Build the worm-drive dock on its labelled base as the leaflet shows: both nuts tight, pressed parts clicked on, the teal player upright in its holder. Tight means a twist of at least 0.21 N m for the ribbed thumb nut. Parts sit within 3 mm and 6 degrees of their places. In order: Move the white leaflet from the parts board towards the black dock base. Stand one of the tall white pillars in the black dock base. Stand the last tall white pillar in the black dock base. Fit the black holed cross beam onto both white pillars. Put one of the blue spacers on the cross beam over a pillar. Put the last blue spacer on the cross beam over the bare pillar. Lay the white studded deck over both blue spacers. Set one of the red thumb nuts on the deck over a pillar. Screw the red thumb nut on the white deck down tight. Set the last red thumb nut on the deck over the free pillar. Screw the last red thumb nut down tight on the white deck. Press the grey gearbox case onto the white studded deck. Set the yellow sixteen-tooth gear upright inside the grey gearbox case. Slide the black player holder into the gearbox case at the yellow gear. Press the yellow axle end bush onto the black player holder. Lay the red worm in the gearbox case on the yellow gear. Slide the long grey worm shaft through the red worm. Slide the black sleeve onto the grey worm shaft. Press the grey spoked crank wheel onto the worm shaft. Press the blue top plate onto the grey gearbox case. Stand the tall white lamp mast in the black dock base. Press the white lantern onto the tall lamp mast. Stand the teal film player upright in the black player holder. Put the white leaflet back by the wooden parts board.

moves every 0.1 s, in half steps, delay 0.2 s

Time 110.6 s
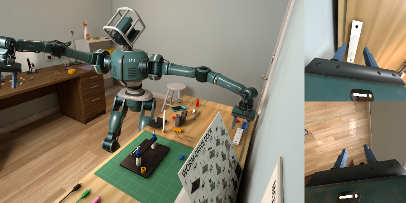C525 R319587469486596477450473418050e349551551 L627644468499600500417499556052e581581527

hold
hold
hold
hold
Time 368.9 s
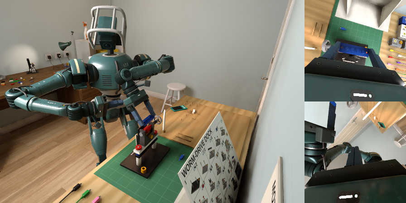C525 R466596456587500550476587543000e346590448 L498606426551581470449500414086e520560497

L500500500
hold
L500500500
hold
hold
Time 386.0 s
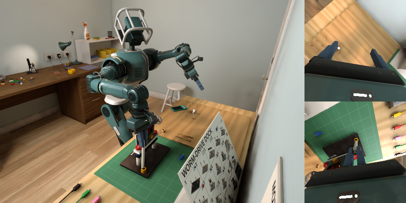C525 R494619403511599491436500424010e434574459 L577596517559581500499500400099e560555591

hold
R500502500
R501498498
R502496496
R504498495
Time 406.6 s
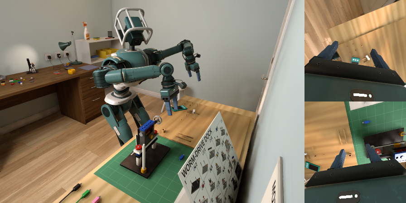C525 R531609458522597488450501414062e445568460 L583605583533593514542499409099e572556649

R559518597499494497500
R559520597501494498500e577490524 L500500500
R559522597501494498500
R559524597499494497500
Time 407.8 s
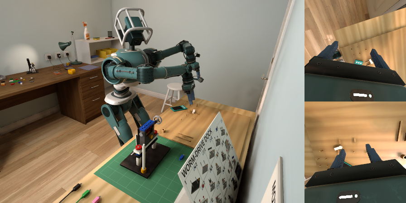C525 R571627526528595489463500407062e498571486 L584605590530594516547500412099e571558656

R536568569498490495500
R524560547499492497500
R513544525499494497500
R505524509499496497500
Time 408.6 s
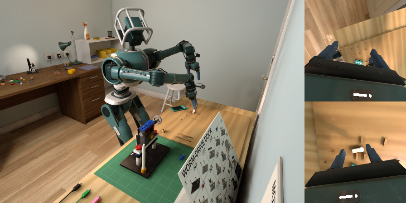C525 R582645545533594490471500404062e508579500 L584605590530594516547500412099e571558656

hold
R499500497
hold
hold
hold
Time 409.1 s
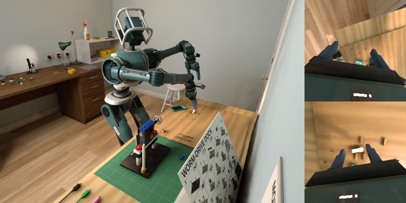C525 R582645544533594490471500404062e508579500 L584605590530594516547500412099e571558656

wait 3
R498514499
R497526497
R498532495
R499530497500498500500
R500528500
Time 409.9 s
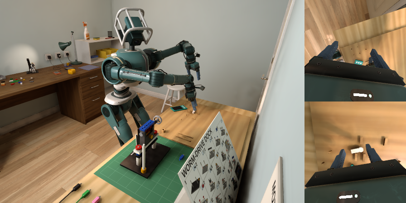C525 R581648544533594490471500404062e508581500 L584605590530594516547500412099e571558656

R500524500
R500514500
hold
hold
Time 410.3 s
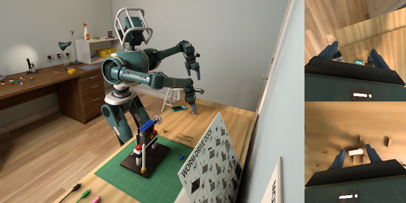C525 R581654544533594491472500404062e508584500 L584605590530594516547500412099e571558656

R500500500500500500460
R500500500500500500460
R500500500500500500460
R500500500500500500460
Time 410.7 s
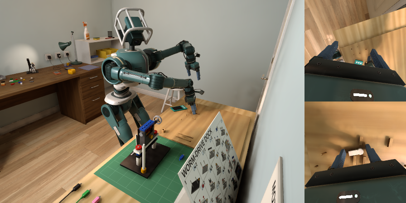C525 R581654544533594491472500404056e508584500 L584605590530594516547500412099e571558656

R499500502500500500490
R501500503500500500490
R501500503500500500490
hold
hold
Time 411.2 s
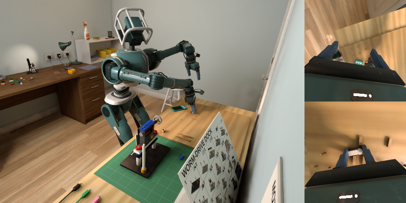C525 R581654543533594490472500404042e508584500 L584605590530594516547500412099e571558656

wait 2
R501480503
R501458498
R500440480500502500500
R494430463500506500500
R483428437500506500500
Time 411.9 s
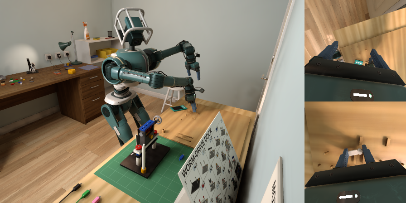C525 R581650543533594490472500404042e508582499 L584605590530594516547500412099e571558656

R471434420502506501500
R460442409501506503500
R456450405499504502500
R452456404500504500500
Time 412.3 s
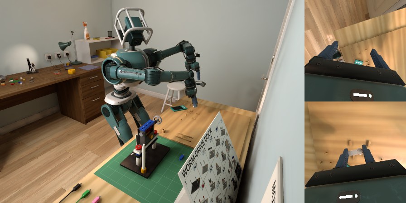C525 R577635531533594489468501405042e501574489 L584605590530594516547500412099e571558656

R450462403500504500500
R447466404499504502500e424478448
R446468403499504502500e422482454
R446470403500504500500
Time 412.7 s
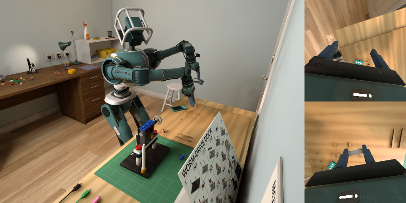C525 R565623507532594488465500406042e481568472 L584605590530594516547500412099e571558656

R444472402500504500500
R443474404499504502500
R441474403499504502500
R441478403500504500500
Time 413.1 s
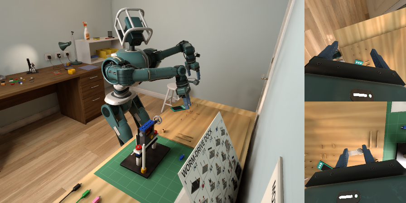C525 R555618488532594487462500407042e467567465 L584605590530594516547500412099e571558656

R441480403500504500500
R439480403e429504489
R437482404500504500500e433502493
R436484405500504500500e436506497
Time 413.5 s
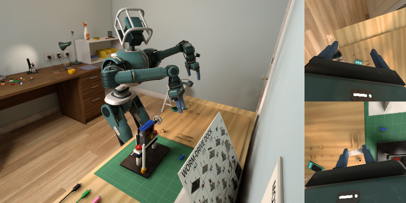C525 R540612463531594486460500409042e446569460 L584605590530594516547500412099e571558656

R436486405500504500500e446508499
R436488405499504502500
R434488405497504501500
R433490407498504499500
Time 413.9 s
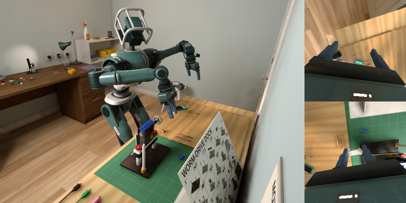C525 R525608442531594486457501410042e433570460 L584605590530594516547500412099e571558656

R431492408500504500500
R428494409500506500500
R429498411500506500500
R427506421499508502500
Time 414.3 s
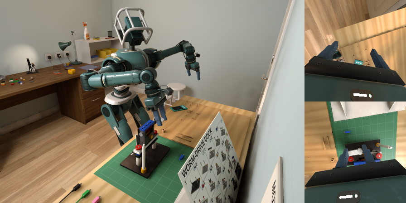C525 R512606424531594485455500411042e427572460 L584605590530594516547500412099e571558656

R431516436497508501500
R457528464498506499500
R483534489
R498524499
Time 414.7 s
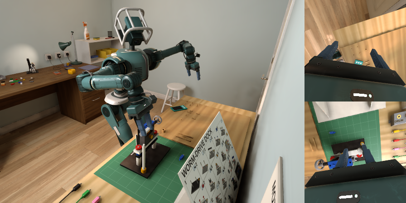C525 R495608406530594483450500414042e421575461 L584605590530594516547500412099e571558656

R502508501
hold
hold
hold
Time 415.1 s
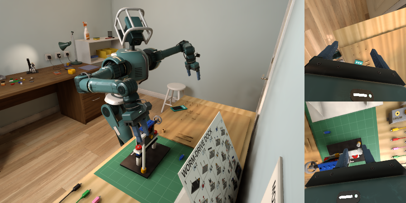C525 R494612405530594482449500414042e420576461 L584605590530594516547500412099e571558656

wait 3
R510502496
R519506491
R517512490
R509516493
R505516498e502496501
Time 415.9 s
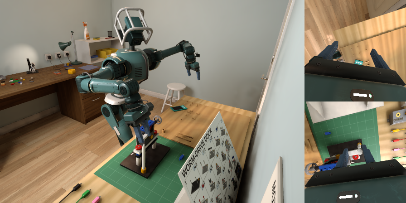C525 R497613404530594483449500414042e423576461 L584605590530594516547500412099e571558656

R502514501
R500512500
R498512499
R500508500
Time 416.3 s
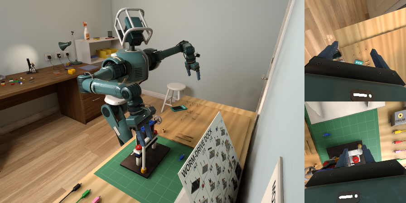C525 R498616404530594482449500414042e424575461 L584606590530594516547500412099e571558656

hold
hold
hold
R500502500
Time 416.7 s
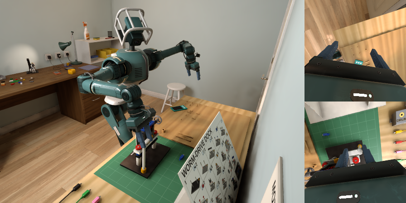C525 R498618404530594482449500414042e424576461 L584605590530594516547500412099e571558656

R500504500
R498506499
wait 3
R500512500502500501500
R500518500504500500500
R500528500
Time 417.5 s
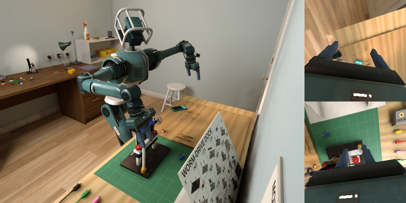C525 R498618404530594482449500414042e423576461 L584605590530594516547500412099e571558656

R498536499506502501500
R496544500
R497548501
R496550498507500503500
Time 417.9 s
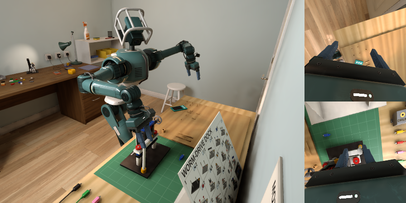C525 R498618404532593483449501414042e423576461 L584605591530594516547500412099e571558656

hold
hold
R494546498
R493536497505500504500
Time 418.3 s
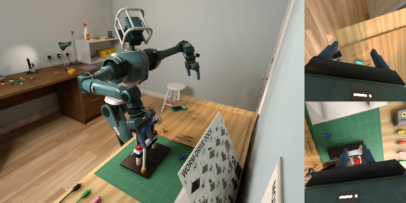C525 R499619404532593483449502414042e424576461 L584606591530594515547499412099e571558656

R493522497502500505500
R495512496502500505500
R495502496499500506500
hold
R496500498
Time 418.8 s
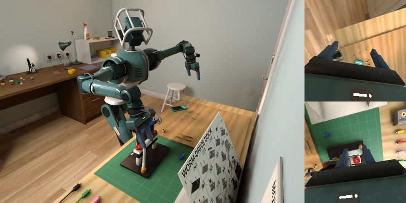C525 R498619404531594484449502414042e424576461 L584606590530594516547500412099e571558656

hold
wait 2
R499498497497500501511
hold
hold
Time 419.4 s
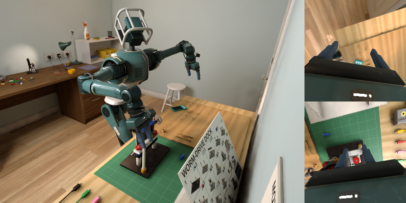C525 R498619404530594484449501414042e424576461 L584605590530594516547500412099e571558656

R500500500499500502500
hold
R499500497
R498500495
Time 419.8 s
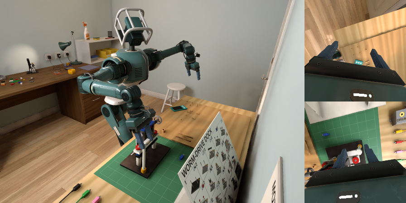C525 R498618403530594483449500414053e424576461 L584605590530594516547500412099e571558656

R496500494
R494502493
R494502493
R496500494
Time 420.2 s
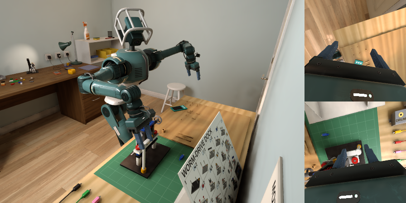C525 R497618403530594483449500414053e424576461 L584605590530594516547500412099e571558656

R498500495
hold
hold
hold
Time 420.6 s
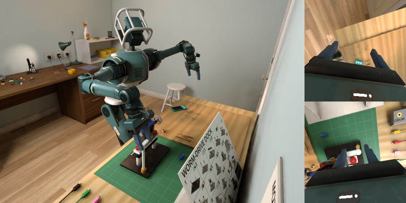C525 R496618401530594483449500414053e424576461 L584605590530594516547500412099e571558656

hold
R501500503
hold
R501500503
R503500503
hold
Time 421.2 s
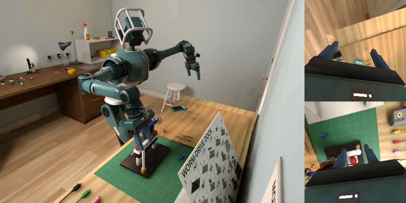C525 R497618401530594483449500414053e424576461 L584605590530594516547500412099e571558656

R501500503
R501500503
R501500503
R503500503
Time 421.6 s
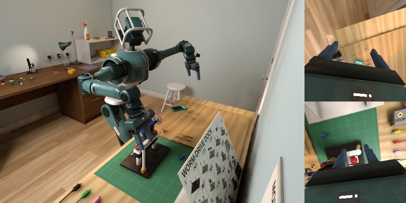C525 R497618402530594483449500414053e424576461 L584605590530594516547500412099e571558656

hold
hold
hold
R500488500
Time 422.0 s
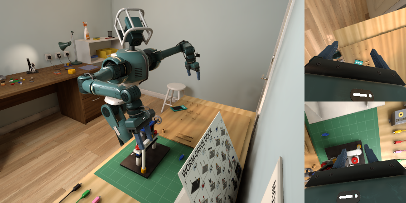C525 R497618403530594483449500414053e424576461 L584605590530594516547500412099e571558656

R501474503
R501470503
R502474501
R500486500
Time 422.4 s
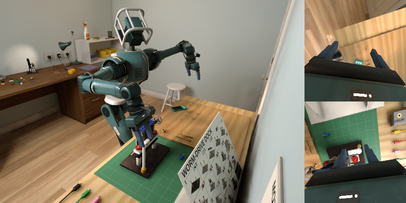C525 R498615403530594483449500414053e424575461 L584605590530594516547500412099e571558656

hold
hold
R500500500
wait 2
R512498497497482503531
R526494494491462507500
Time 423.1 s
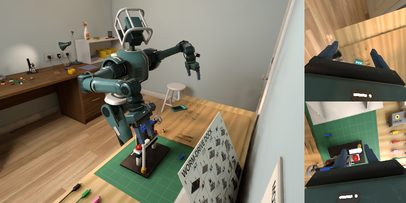C525 R498612403530594483449500414053e425574461 L584605590530594516547500412099e571558656

R540494497487444510500
R550494506485434511500
R555494519483430510500
R558494533483430510500e535488500
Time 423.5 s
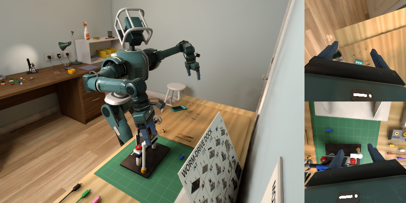C525 R506611403530594486486490402082e433573459 L584605590530594516547500412099e571558656

R560496549483430508500e529488499
R562500563483428508500
R561504576484428506500
R561506587484430506500
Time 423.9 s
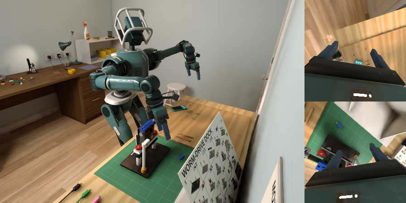C525 R517610411530595489533479408084e439571459 L584605590530594516547500412099e571558656

R558506594485434505500
R554508599487436505500
R548512601487438505500
R544512601488440503500e521494502
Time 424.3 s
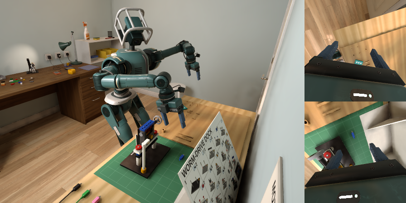C525 R532612434530595493579471446084e444572459 L584605590530594516547500412099e571558656

R541512602488444502500e523492503
R539514603488444502500
R535516606488446502500
R533516607489446500500
